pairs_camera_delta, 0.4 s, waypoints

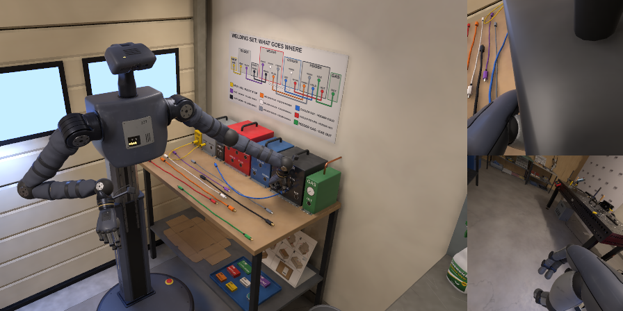R -443 337 1452, 16 91 38, 15 36 -92, 23, tips 15 28 124, 24 66 125, 6 66 125, -10 40 66, -21 39 59. L 262 189 2044, 33 85 42, 68 10 -73, 7, tips 11 -37 124, 23 -58 125, 7 -61 125, -10 -43 56, -22 -42 51. Base. Camera 1938, 3 -90 -44

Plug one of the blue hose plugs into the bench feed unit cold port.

R: position x=+3 y=-1 z=+1 rotation rx=-0.1 ry=-0.1 rz=+0.2 grip=+1 thumb thumb_x=+0 thumb_y=-1 thumb_z=+0 index index_x=+0 index_y=+0 index_z=+0 middle middle_x=+0 middle_y=+0 middle_z=+0 little little_x=+0 little_y=+0 little_z=-1 | L: position x=+16 y=-3 z=+7 rotation rx=+0.1 ry=+0.5 rz=-0.5 grip=-7 thumb thumb_x=+7 thumb_y=-29 thumb_z=-13 index index_x=-2 index_y=+14 index_z=-5 middle middle_x=-1 middle_y=+14 middle_z=-6 ring ring_x=+0 ring_y=+0 ring_z=+0 little little_x=+0 little_y=+0 little_z=+0 | base forward=+0 left=+0 turn_left=+0.0
